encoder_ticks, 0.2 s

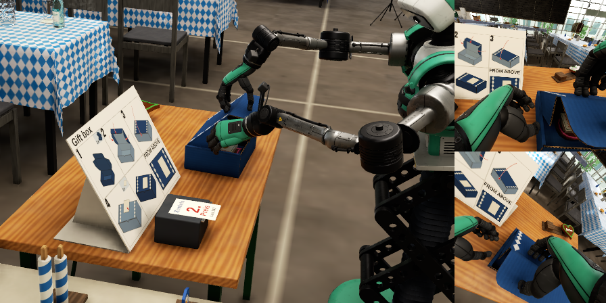R joints 93 5 -74 66 57 -89 60, 596 53 198, -21 1 -98, 98 -6 -21, 56, tips 15 11 124, 21 82 125, 4 82 126, -13 83 121, -27 85 109. L joints 70 59 -74 102 52 -34 85, 609 153 127, 18 -65 -74, -96 -27 -1, 30, tips 15 -24 124, 21 -69 125, 5 -69 125, -13 -70 122, -27 -72 110. Torso joints 233. Base. Camera 337 1753 811, 15 -90 -40, -98 -19 8
3101,2108,1202,2797,2698,1031,2730,56,15,11,124,21,82,125,4,82,126,-13,83,121,-27,85,109,2846,2722,1207,3212,2638,1658,3010,30,15,-24,124,21,-69,125,5,-69,125,-13,-70,122,-27,-72,110,233,0,0,2048

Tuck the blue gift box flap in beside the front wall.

3100,2107,1202,2797,2700,1031,2731,56,16,12,124,21,83,125,4,82,126,-13,83,121,-27,85,109,2905,2630,1163,3061,2887,1654,2716,30,15,-25,124,21,-69,125,5,-69,125,-13,-70,122,-27,-71,109,233,0,0,2048
